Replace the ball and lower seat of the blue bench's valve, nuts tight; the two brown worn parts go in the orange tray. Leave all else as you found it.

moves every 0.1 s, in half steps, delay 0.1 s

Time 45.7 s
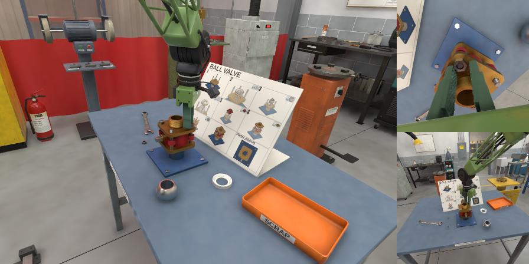C529 R493587412500600500478500402021e461463320

R555500491
R547500484
R516502484
R482500497
R471498512
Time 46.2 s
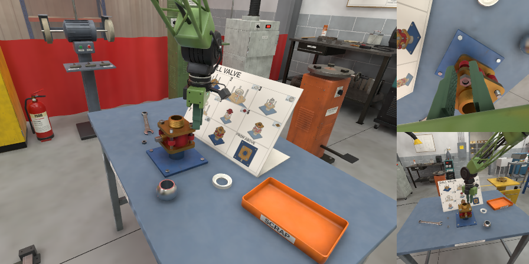C529 R501587409500600500478500403022e465462318

R473500512
hold
hold
hold
hold
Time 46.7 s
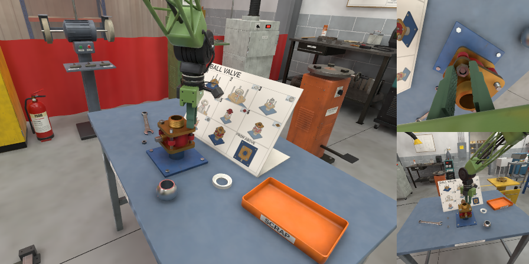C529 R497587411500600500478500402021e463462319

R500500500500506500500
R500500500500508500492
R500500500500506500500
hold
hold
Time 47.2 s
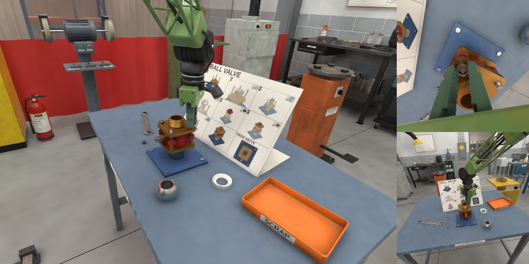C529 R497587411500600500474500404017e463462319

R500500500500494500500
R500500500500466500496
R500500500500434500500
R500500500500418500500
R500500500500416500500
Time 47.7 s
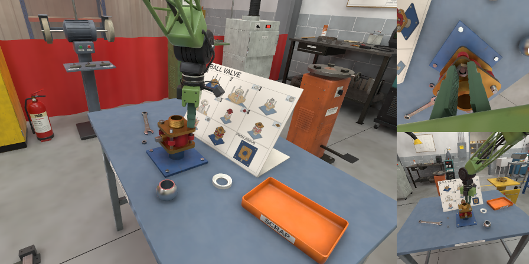C529 R497587411500600500506500400016e463462319

R500500500500418500500
R500500500500416500500
R500500500500416500500
R500500500500416500500
R500500500500416500500
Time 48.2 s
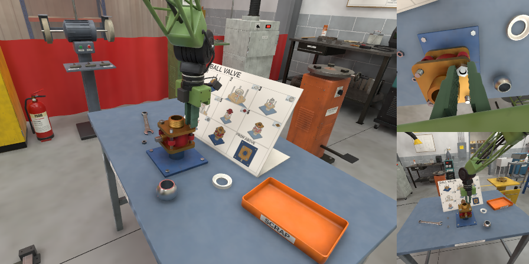C529 R497587411500600500574500433016e463462319

R500500500500416500500
R500500500500416500500
R500498500500418500500
R500498500500418500500
R500500500500416500500
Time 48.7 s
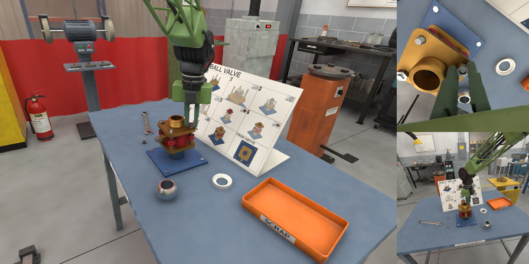C529 R497587411500600500600500504016e463462319

R500500500500416500500
R500500500500416500500
R500500500500416500500
R501500502500416500500
R500498500500418500500
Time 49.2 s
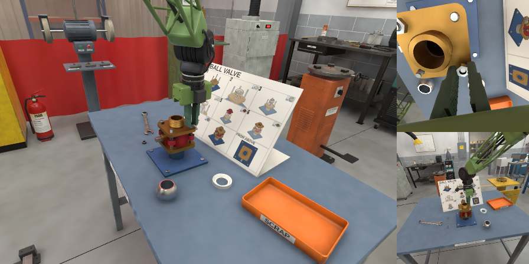C529 R497587411500600500568500573016e463463319

R500486500500444500500
R500472500
R502466493502504499500
R502470483500518500500
R504482468500538500500
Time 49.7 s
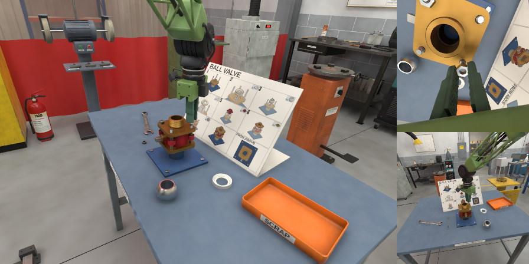C529 R497581410500600500544500590016e462459316

R508496454500558500500
R510504440500570500500
R510510437498574501500
R511522439498574501500
R511530439500572500500
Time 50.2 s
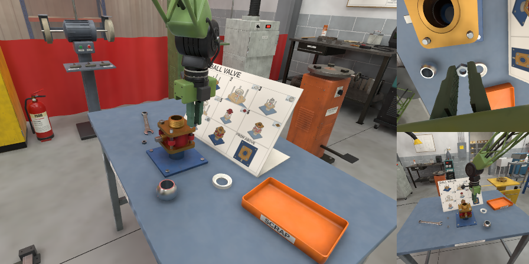C529 R500582396500600500586500551016e464452308

R510540440500570500500
R509548443500568500500
R510556450498560501500
R508558457498550501500
R505566465500542500500
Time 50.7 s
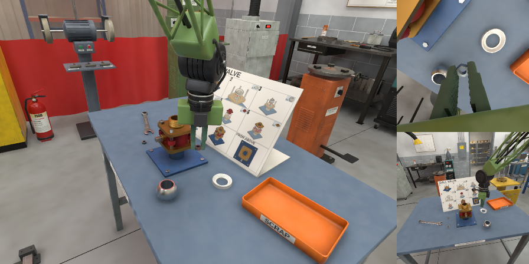C529 R503594381500600500600500493016e468452305

R504572471499534498500
R503576479499524498500
R503576487500516500500
R502564493
R502548499500504500500
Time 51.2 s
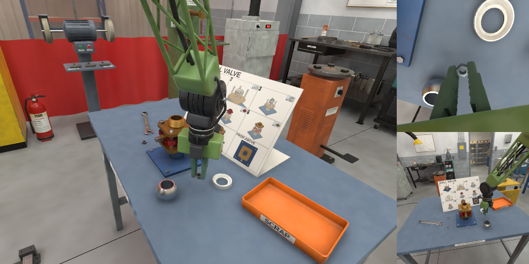C529 R503614375500600500595500469016e473460312

R500532500
R500522500
R500510500
hold
hold
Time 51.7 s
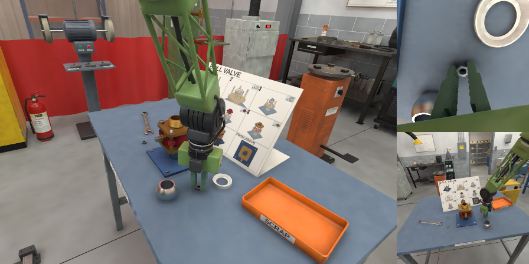C529 R504620375500600500595500468016e474463315

R500500500500500500510
R500500500500500500509
hold
hold
hold
R500486500
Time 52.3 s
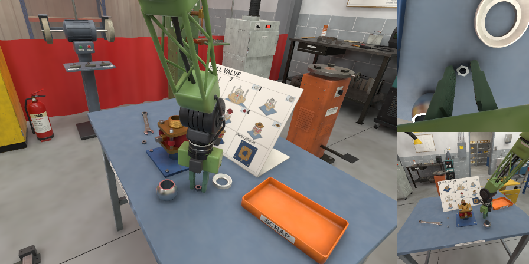C529 R504620375500600500595500468025e474463315

R500464500
R498438501500502500500
R497418505500506500500
R490412513500514500500
R482414523500522500500
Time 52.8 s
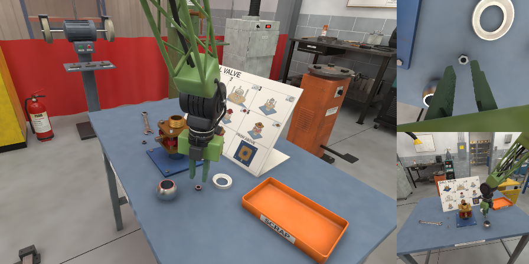C529 R503606376500600500594500465025e470454307

R476424533500532500500
R469428541500542500500
R463434552500552500500
R458438559500560500500
R453450565500566500500
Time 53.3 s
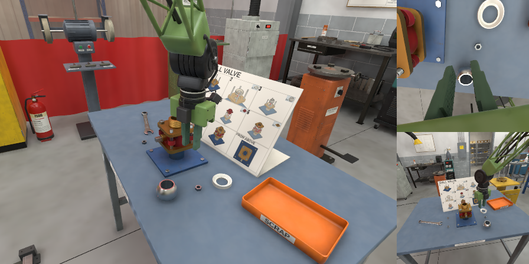C529 R495586387500600500574500433025e461448305

R451460569500570500500
R450470571500570500500
R450478571501570502500
R450488571501572502500
R450498571500572500500
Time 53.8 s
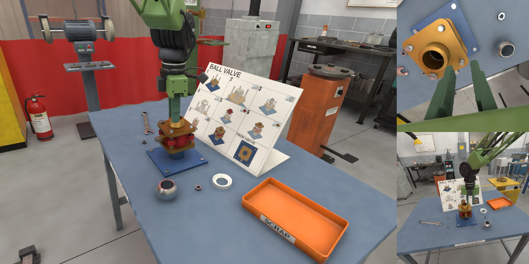C529 R481577405500600500519500402025e452453313

R455512561500562500500
R469528541500542500500
R485540523502524499500
R495544509
R498538501
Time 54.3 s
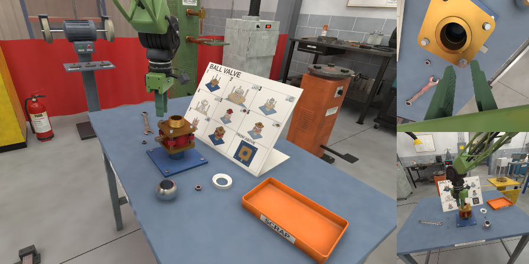C529 R473583417501600500477500403025e449460321

R502528499
R499516498
hold
hold
hold
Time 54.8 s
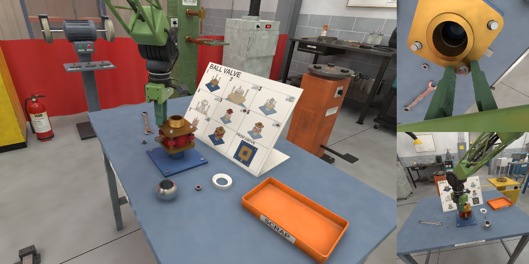C529 R473588416501600500478500403025e449462322

hold
hold
R515500503501500502496
R527500501
R521500491
R500500487
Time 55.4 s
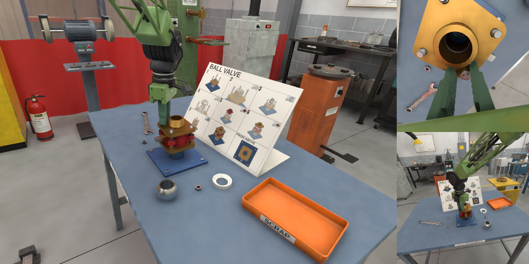C529 R476588416500600500478500403021e451462322

R468498496
R442500509
R452500514
R487500516
R534500506
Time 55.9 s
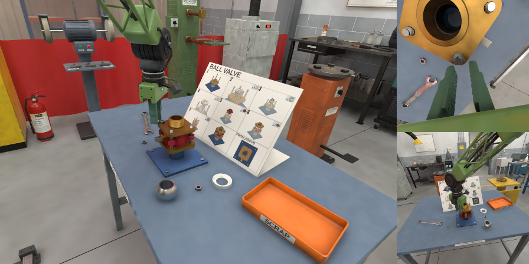C529 R468588418500600501478501403021e447462323

R555500491498500501500
R547500482
R513502484
R468500496
R444498511
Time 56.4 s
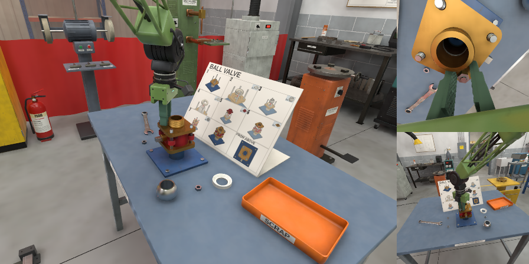C529 R474588416500600500477500403023e450461322

R453500516
R487500516
R532500504
R555500491
R546500483
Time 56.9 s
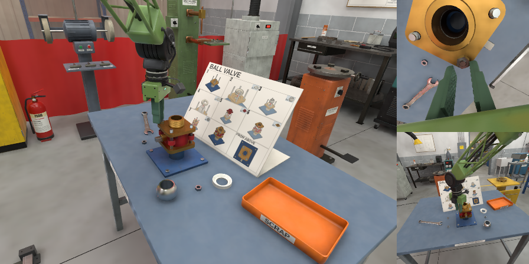C529 R473587417499600499477499403022e450462323

R513500484
R469500494
R445500509
R454500517
R487498516
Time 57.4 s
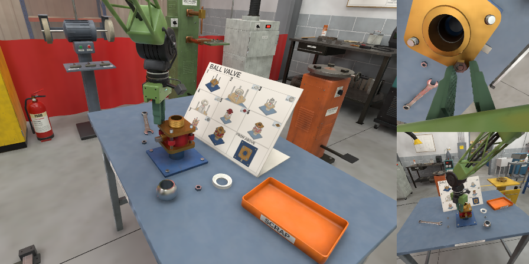C529 R468587417500600500477500403021e447461323

R534500506
R554500489
R547500484
R513500484
R469500494
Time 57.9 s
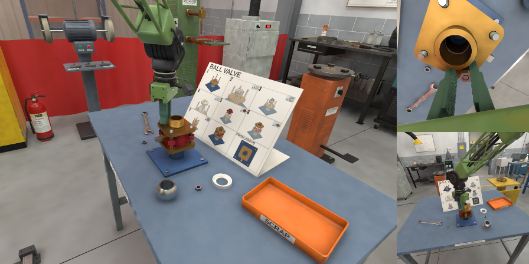C529 R476587415499600500477500403022e451461321

R445498509
R454500517
R487498516
R534500506
R556500489
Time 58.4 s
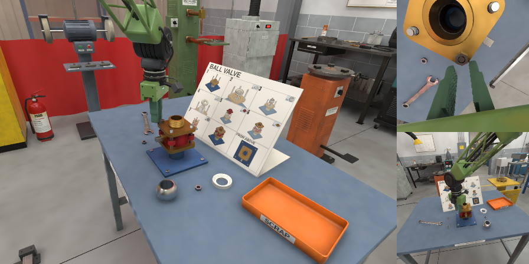C529 R470587418500600499477499403023e448462323

R547500484
R513500484
R466500494
R445498509
R454498517
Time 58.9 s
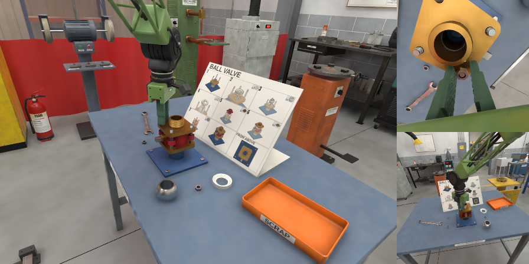C529 R471587416500600500477500403022e448461322

R487498516
R532502507
R556500489
R547500482
R516500484
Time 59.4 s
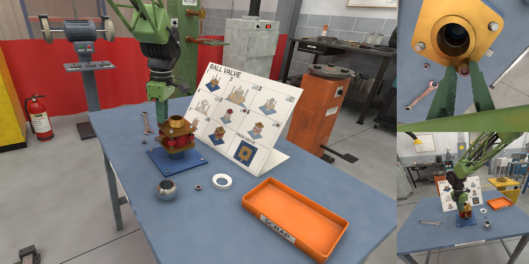C529 R476587416499600499477499403021e451462322

R486500496
R478500511
R481500511
hold
hold
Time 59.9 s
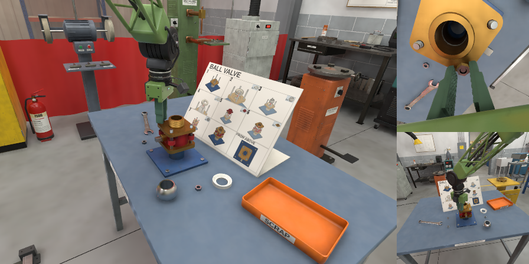C529 R473587417500600500477500403021e449461322

hold
hold
R500500500500502500492
hold
hold
R500500500
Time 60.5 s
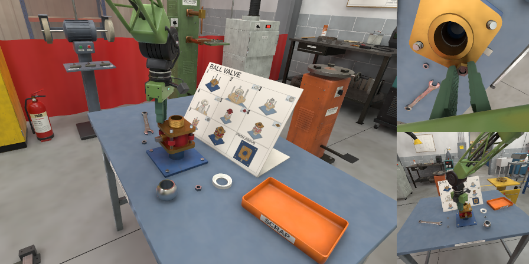C529 R473587416500600500477500403016e449461322

R500500500500494500500
R500500500500466500496
R500500500500436500500
R500500500500420500500
R500500500500418500500
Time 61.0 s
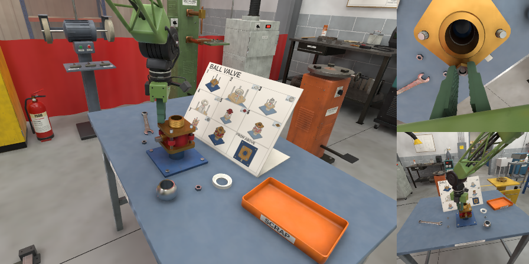C529 R473587416500600500516500401016e449461322

R500500500500418500500
R500500500500418500500
R500500500500418500500
R500500500500418500500
R500500500500418500500
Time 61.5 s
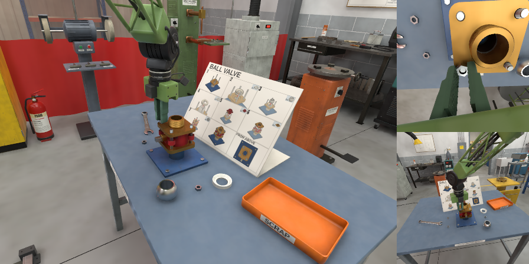C529 R473587416500600500580500440016e449461322

R500500500500418500500
R500500500500418500500
R500500500500418500500
R500500500500418500500
R500498500500418500500
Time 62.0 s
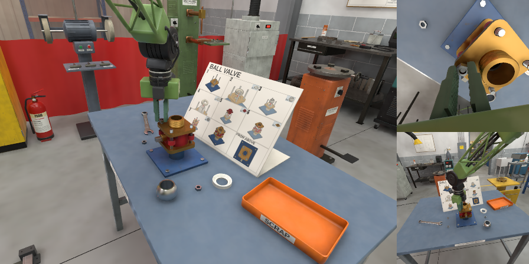C529 R473587416500600500599500512016e449461322

R500498500500418500500
R500500500500418500500
R500500500500420500500
R500500500500422500500
R500486500500446500500
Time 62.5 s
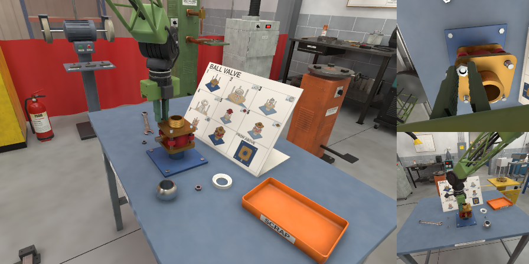C529 R473587416500600500565500576016e449461322

R500472500500478500500
R499466496500498500500
R497472490500508500500
R490486466500526500500
R483496439500544500500
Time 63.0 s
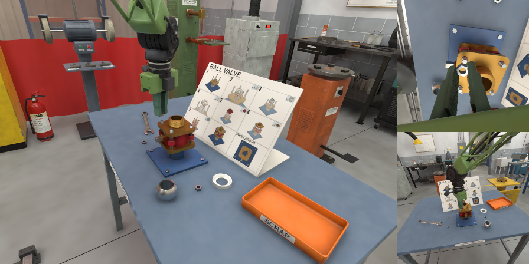C529 R472580413500600500564500577016e448456318

R480506423500554500500
R480518420500558500500
R480534420498560501500
R479548419498560501500
R481564424498554501500
